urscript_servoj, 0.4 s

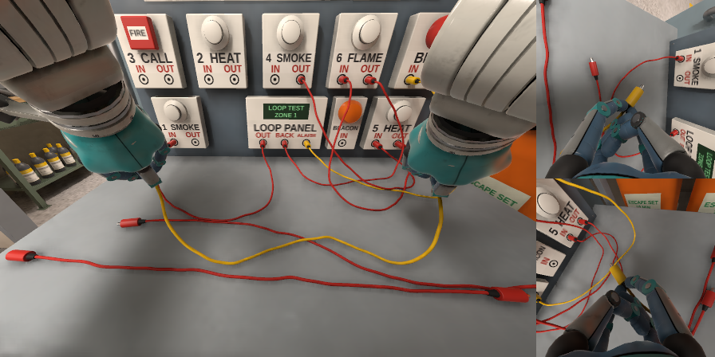R joints 105 39 -119 132 60 -92 -36, 397 -248 112, 53 -51 -68, -68 22 -69, 0, tips 0 24 80, 8 0 124, 0 -5 97, -8 0 124. L joints 105 40 -113 133 56 -83 -12, 403 185 113, 56 27 -78, 49 65 58, 0, tips 0 -24 80, 5 0 123, 0 5 96, -10 0 125. Torso joints 470. Base. Head 0 32. Camera 166 0 245, 85 0 -53, 0 -100 0
servoj([1.8357, 0.6796, -2.0698, 2.3025, 1.0513, -1.6121, -0.6215]) # right
rq_move(255) # right
set_thumb([0.000, 0.024, 0.080]) # right
set_index([0.008, 0.000, 0.124]) # right
set_middle([0.000, -0.005, 0.097]) # right
set_ring([-0.008, 0.000, 0.124]) # right
servoj([1.8342, 0.7046, -1.9665, 2.3145, 0.9828, -1.4495, -0.2027]) # left
rq_move(255) # left
set_thumb([0.000, -0.024, 0.080]) # left
set_index([0.005, 0.000, 0.123]) # left
set_middle([0.000, 0.005, 0.096]) # left
set_ring([-0.010, 0.000, 0.125]) # left
set_torso([0.470])
set_base([0.000, 0.000, 0.0000])
set_head([-0.0004, 0.5564])

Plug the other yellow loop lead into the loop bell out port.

servoj([1.9203, 0.6739, -2.0928, 2.3042, 0.8727, -1.4295, -0.9779]) # right
set_thumb([0.000, 0.023, 0.084]) # right
set_index([-0.003, 0.000, 0.118]) # right
set_middle([0.000, -0.011, 0.087]) # right
set_ring([0.001, 0.000, 0.120]) # right
servoj([1.8554, 0.7722, -1.9871, 2.3153, 0.8283, -1.3320, -0.3411]) # left
set_thumb([0.000, -0.023, 0.084]) # left
set_index([-0.003, 0.000, 0.118]) # left
set_middle([0.000, 0.012, 0.086]) # left
set_ring([-0.001, 0.000, 0.121]) # left
set_base([0.000, 0.000, -0.0001])
